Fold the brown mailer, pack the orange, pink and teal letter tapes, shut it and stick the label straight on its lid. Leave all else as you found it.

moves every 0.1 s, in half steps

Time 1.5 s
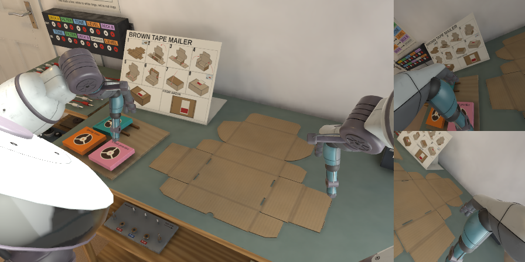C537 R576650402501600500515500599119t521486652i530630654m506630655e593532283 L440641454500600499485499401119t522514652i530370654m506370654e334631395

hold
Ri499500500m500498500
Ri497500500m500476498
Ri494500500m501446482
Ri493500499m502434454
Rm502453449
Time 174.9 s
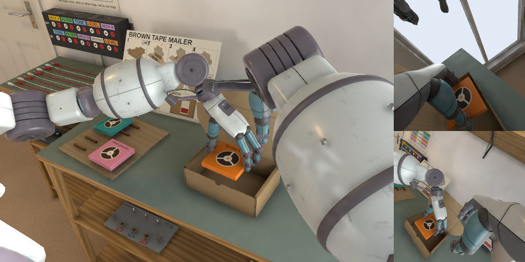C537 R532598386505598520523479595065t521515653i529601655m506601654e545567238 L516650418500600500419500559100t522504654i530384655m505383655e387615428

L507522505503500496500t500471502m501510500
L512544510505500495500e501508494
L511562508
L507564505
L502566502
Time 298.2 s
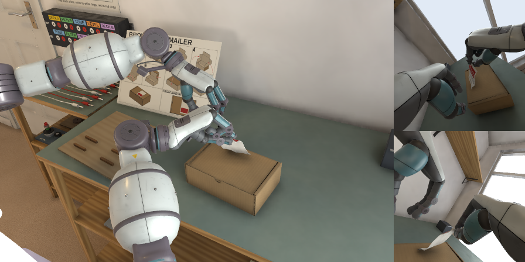C537 R518636421576563513563423509000t522547653i526563655m509556578e479652301 L502640454516598493410518541030t521468653i530417654m506417654e363602444

R489514484498498500500
R487516479498496500500
R489514480498496498500
R491516482500496498500
R492516486500496500500e506500477
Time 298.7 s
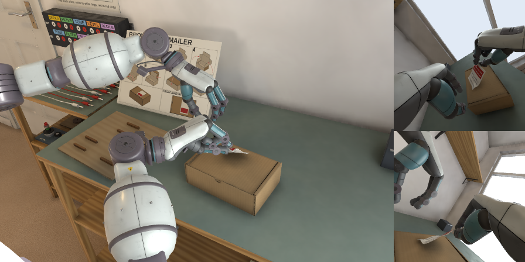C537 R514640416576563516562422512000t522547653i526563655m509556578e478653294 L502640454516598493410518541030t521468653i530417654m506417654e363602444

R492516488498496500500
R494516489
R494518489500498500500
R494516489500496498500
hold
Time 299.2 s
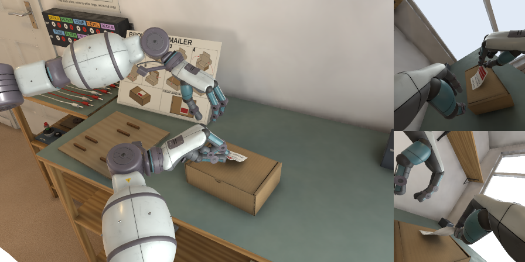C537 R513644413576562517560422514000t522547653i526563655m509556578e479653289 L502640454516598493410518541030t521468653i530417654m506417654e363602444

hold
hold
hold
R507488507500502502500
R511476516500504502500
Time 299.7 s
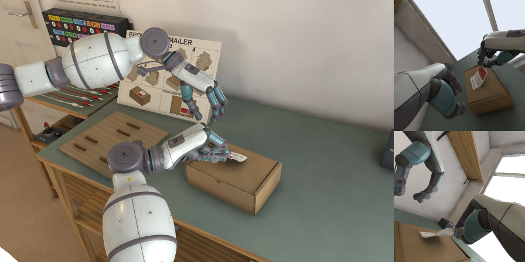C537 R514643414576563517561422513000t522547653i526563655m509556578e479653289 L502640454516598493410518541030t521468653i530417654m506417654e363602444

R513470521502506502500
R513474521
R517472519500504500500e510492532
R519474520500504500500
R519474520502504500500
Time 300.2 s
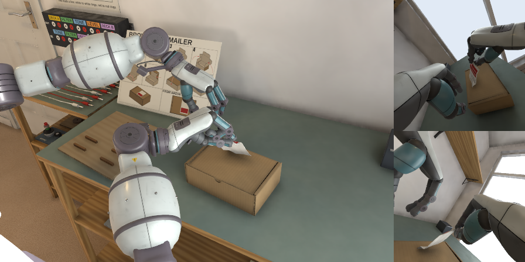C537 R518635419576563514562422510000t522547653i526563655m509556578e480652298 L502640454516598493410518541030t521468653i530417654m506417654e363601444

R517476519
R517478519500502500500
R517480517
R518486515
R516488513
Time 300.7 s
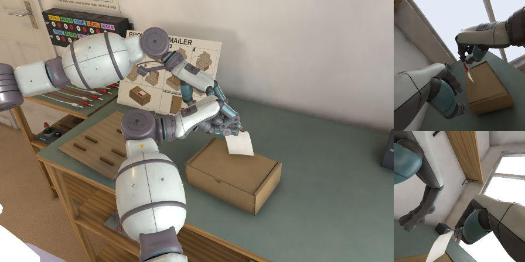C537 R522631424576563513563423509000t522547653i526563655m509556578e481650305 L502640454516598493410518541030t521468653i530417654m506417654e363602444

R514490513502500500500
R512492510
R509496508
R505500505e509496504
R504502503
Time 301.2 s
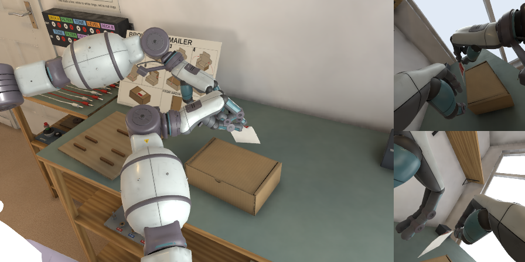C537 R525629426576563513563423509000t522547653i526563655m509556578e483649307 L502640454516598493410518541030t521468653i530417654m506417654e363602444

R504504503
hold
hold
hold
hold
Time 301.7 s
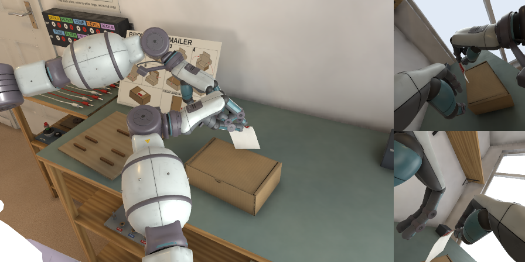C537 R525630426576563513563423509000t522547653i526563655m509556578e483649307 L502640454516598493410518541030t521468653i530417654m506417654e363602444

R500508498
R498514498
R497518495
R495516493
R492514488
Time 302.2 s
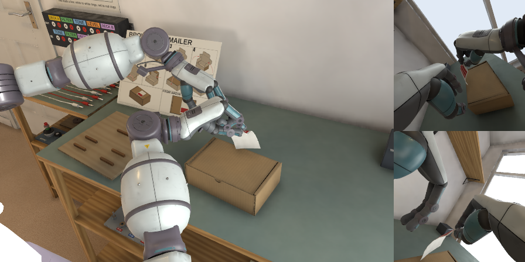C537 R525633425576563513563423509000t522547653i526563655m509556578e482650305 L502640454516598493410518541030t521468653i530417654m506417654e363602444

R488510486
R487510483
R487510481
R487514481
R487514481498498500500
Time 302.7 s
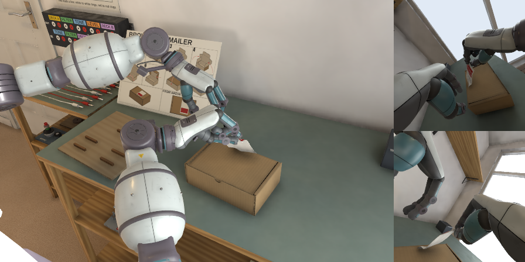C537 R521637421576563514563423509000t522547653i526563655m509556578e480652301 L502640454516598493410518541030t521468653i530417654m506417654e363602444

R487514481e504502476
R489516480498498500500
R489518480498496500500
R489520482
R491520484500496498500
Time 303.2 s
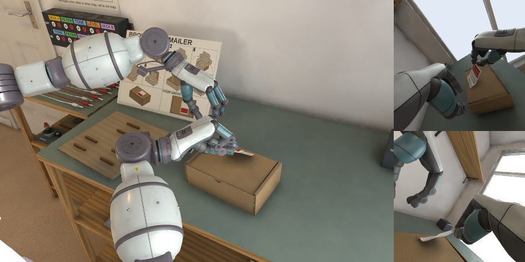C537 R518641415576563515562422512000t522547653i526563655m509556578e481652294 L502640454516598493410518541030t521468653i530417654m506417654e363602444

R490522486500494498500
R490524486498494498500
R492522486498494498500
R494524487498494498500
R494524489498494498500
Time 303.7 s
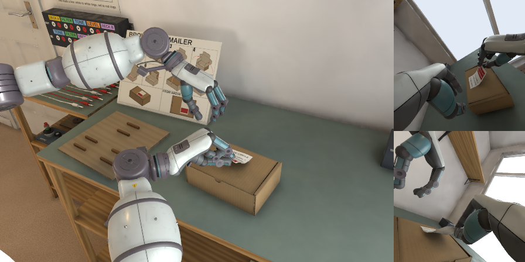C537 R516647412577561519559421516000t522547653i526563655m509556578e481653286 L502640454516598493410518541030t521468653i530417654m506417654e363602444

R494524491498494498500
R494522491498496498500e509496481
R495518493498496498500t502506499i501494498
R497516495
R497518495498498500500
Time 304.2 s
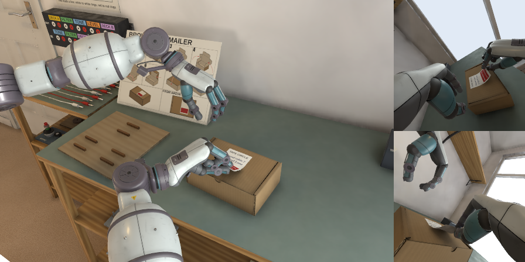C537 R515652410577560521557420519000t522546653i526563655m509556578e482652281 L502640454516598493410518541030t521468653i530417654m506417654e363602444

R497514495498498500500
R498508498498498500500
hold
hold
hold
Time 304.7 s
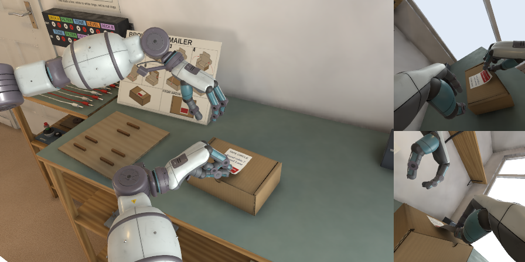C537 R514654410577560521557420521000t522547653i526563655m509556578e482652280 L502640454516598493410518541030t521468653i530417654m506417654e363602444

L524512470503504505500
L547522441506508509500
L560528426508510514500
L560528428508510514500
L558528427508510512500
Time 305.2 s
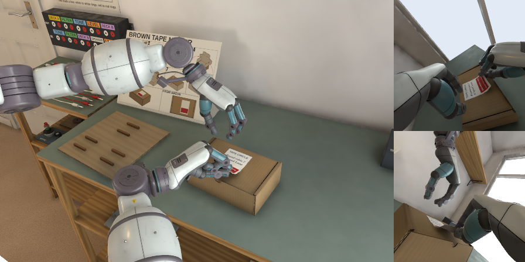C537 R514654410577560521557420521000t522547653i526563655m509556578e482652280 L515646438506600497413507548030t521468653i530417654m506417654e377602441

L553526432506510511500e572490483
L540522450504508509500
L526520470503504505500
L511522486
L503520496500500500500
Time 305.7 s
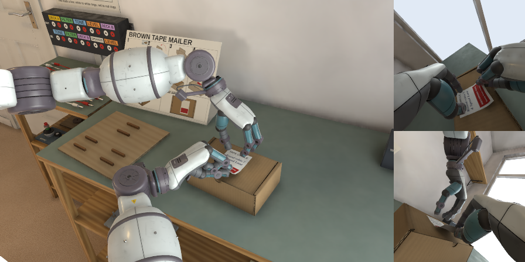C537 R514654410577560521557420521000t522547653i526563655m509556578e482652280 L522652429500600500415500552030t521468653i530417654m506417654e389601437

L500518500
L500518500
L500520498
L500520500
L500520500
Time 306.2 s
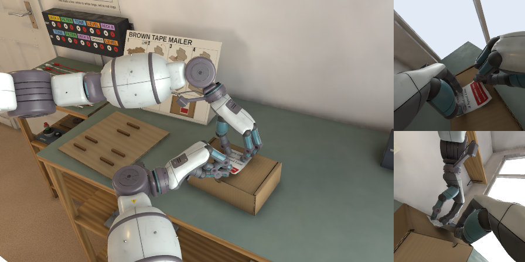C537 R514654410577560521557420521000t522547653i526563655m509556578e482652280 L522657429501600500415500552030t522468653i530417654m506417654e390603436

L500522500
L498522500
hold
L500522502t501496500i500502500m500501500
Lt501492498i500505499m500502499
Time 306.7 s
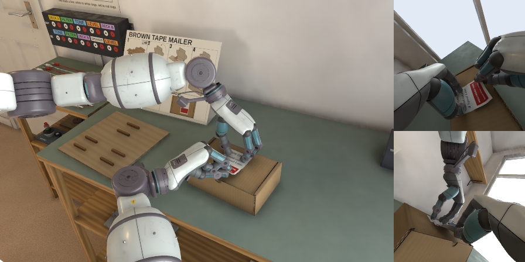C537 R514654409577560521557420521000t522547653i526563655m509556578e482652280 L522657429500600500415500552030t521468653i530417654m506418654e390603435

Rt500505498i500496498 Lt501489498i500507499m500503499
R502496502t500502500i500498500
Rt500499500i501500500 Lt501491499i500503499m500501500
R504494503i501500500 Lt501494499i500499500m500499500
Rt500498500 Lt500497500i500497501m500498501
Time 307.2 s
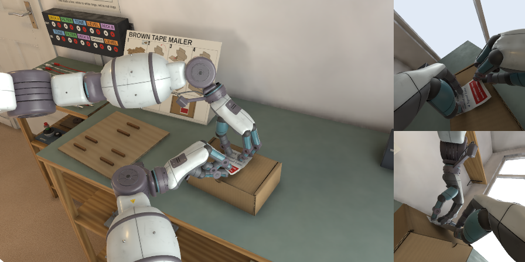C537 R514653409577560521557420521000t522545653i526564655m509556578e482652280 L522657429500600501415499552021t522463652i530423653m506420653e390603436

Ri499501500 Lt500505501i500494501m500497501
Rt500497500i499503500 Lt500506502i500493502m500496502
Rt500493499i499509500m500499504 Li500493502
R502498500t499489499i498512500m500499507 Lt500505502i500494502m500496502
R497500493t499490499m500500507 Lt500505501i501494501
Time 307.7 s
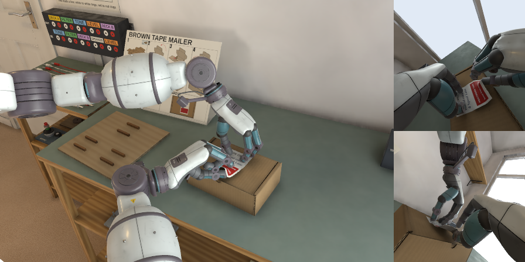C537 R514653409577560521557420521008t524536653i524574655m509555583e483652280 L522657429500600500415500552027t522466653i530418655m506418654e390603435

R493500484t498492500m500501506
R489500480t495494500m500502504 Lt499505501m500497501
R486500475500500500500i500501500m500500503 Lt499505501i500496501
R486500475t490495500m500500503
R486500475t490495501 Lt496505501m499497501
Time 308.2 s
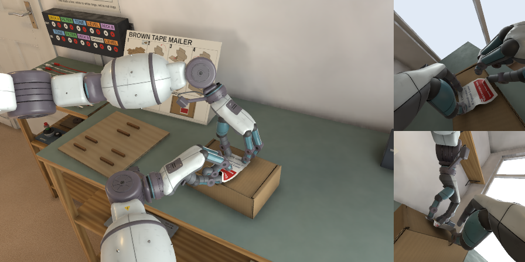C537 R511652404577560522556420520012t526534652i524577655m509556590e482652276 L522657428501600500415501553033t524468654i531414655m506416655e390603435

R487498471t491497501m500500502e502496476 Lt496503501i499500500m499499500
R488496465t490498500m500499501 Lt495503501
R490492466t490499500m500499501 Lt494503500i499502499
R492494468t492500500m500499502 Lt494502500i500503500m500501500
R495496481t498501500 Li500503500
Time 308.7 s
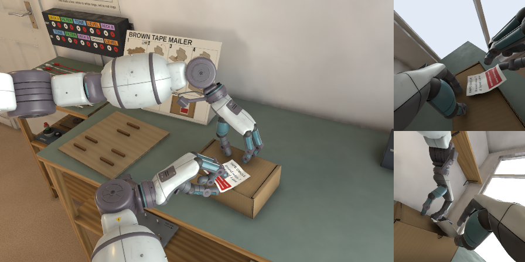C537 R508651396577560522556420520013t515532653i524577655m509555592e482651268 L522657428500600500415500552033t522469654i529416655m505416655e390603435

R499498494t501502500 Lt495501500i500502500m501501500
R502500500t503502500
Rt504502500 Lt495500499
Rt504502500 Lt495499499i501502499
hold
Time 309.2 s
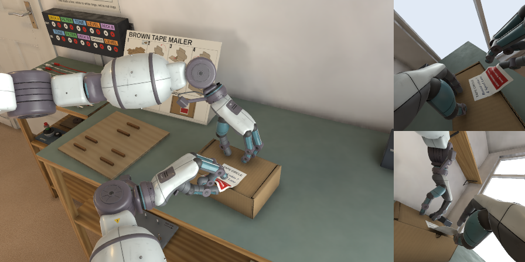C537 R508650395577560521556420520011t519535653i524577655m509555593e482651267 L522657428500600500415500552033t522470653i530417655m506416654e390603435

Rt503502500
Lt498496500i500502500m500502500
R503504505t502501500 Lt500491498i499505499m500504499
R505504505 Lt500485497i499508498m500505499
R503504505 Lm500504499
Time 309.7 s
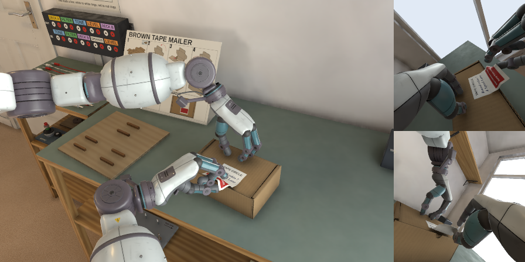C537 R508651396577560521556420521009t522536653i524577655m509555593e482651268 L522657429500600501415499552023t523465652i529424653m506420654e390603436

Lt499491499i500502500m500501500
Lt499496499i500497501m500499500
R504502501 Lt499499500i500496501
Rt500495500i499504500 Lt499501500i500495501m500497501
R506500503t501491500i499508500
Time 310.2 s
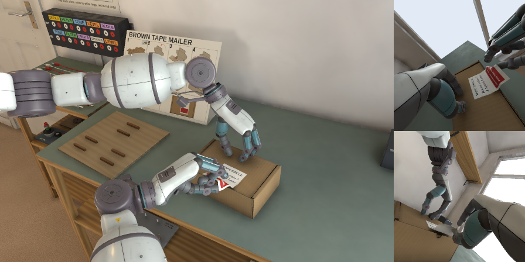C537 R508651396577560521556420520013t522534653i523579655m509555593e482651268 L522657429500600501415499552022t523464652i529422653m506420653e390603435

R506496503t501486500i499510500 Lt498501501i500496501
R508496503t500484499i498511500 Lt498501501
R508496503t500485499i499509500
R508496503t499489499 Lt499502501
R506496503
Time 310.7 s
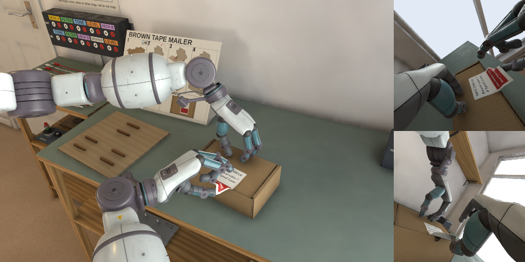C537 R509649396577560521556420520040t522513652i522593655m509555593e482651268 L522657429500600501415500552025t523465653i529419654m506418654e390603435

R506496503 Li500498500
R506496503t500501500
R508496503t500503501 Lm500499500
R506498503t500504501
R504500503t500505501
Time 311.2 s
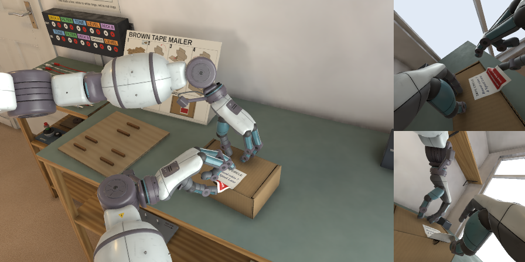C537 R510648396577560521556420520039t522515653i522593655m509555593e483651268 L522657429500600501415500552026t523465653i530418654m506418654e390603435

Rt500505500
hold
Rt500503500
hold
Rt500502500
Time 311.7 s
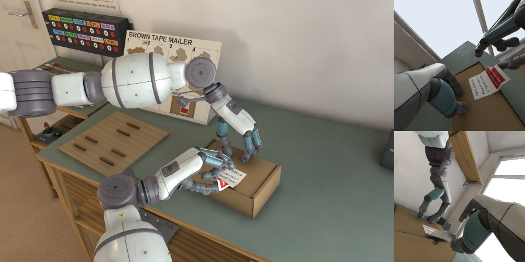C537 R510648396577560521556420520034t521520653i522593655m509555593e483651269 L522657429500600501415499552027t523465653i530418654m506418654e390603435

hold
Rt500500501i500498500 L498518502
R500504502501500496500t500499500i501494500 L498504502
R498506502501500494500i501491500 L500490502498502498500t499502500
R498506500501500494500i501489500e506498499 L500474502t499503500
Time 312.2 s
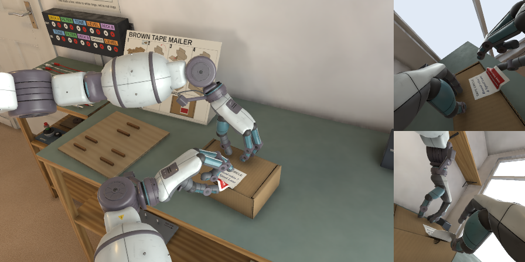C537 R510648397579558522555419520031t521520653i523588655m509555593e483651268 L522656429500600500415500553027t522466653i530418654m506418654e390603436

R496504499501500494500t500505499i500498499e506496499 L500468500i500499501
R494508497501500494500t500508499i500499499m500499498 L498482498m500499500
R494508497501500494500t500510499i500498499m500499497 L497496491
R496510497501500494500m500500497 L489502472
R496508499501500494500m500500498 L482502452
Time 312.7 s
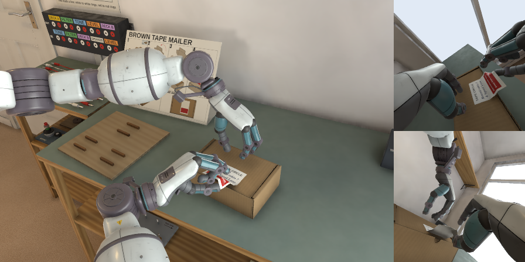C537 R509649396582553523549415519017t521530652i523581654m509554590e483651268 L521651425501600500415501553030t521467653i530417655m506417654e388602437

R494508499501500494500t500502500i500498500 L478500443e477508504
R494506499501500494500t500502500i500498500m500500499 L476500441
R496506497501500494500t500502500i500498500 L478500441
R496508497501500496500t500502500i500498500 L481502448
Rt500502500i500498500 L489502472
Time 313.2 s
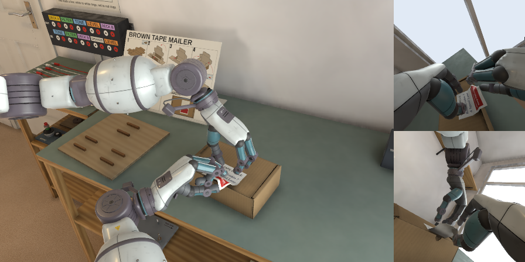C537 R508650396584548523545413518014t522532652i523579654m509554589e483651268 L515651410501600501415501553030t521467653i530417655m506417654e383605437

Rt500502500i500498500 L497504491
Rt500503500i500498500 L500516500
Ri500498500 L500528500
R500502500t500502500i500498500 L500532500
Rt500502500i500497500 L500528500
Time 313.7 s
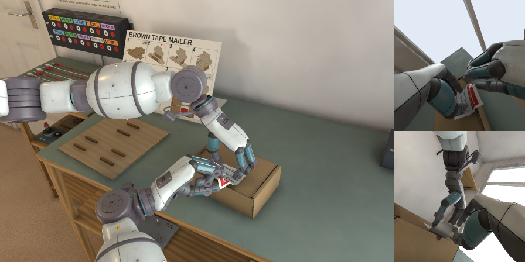C537 R508650396584548523545413518009t522536652i524576654m509554589e483651268 L515656410501600500415501553030t521467653i530417655m506417654e382607436

Rt500502500 L500528500
Rt500503500i500497500 L500526500
Rt500503500 L498522500
R502504500500500500500t499499501i499506501m499500503
Li501500500
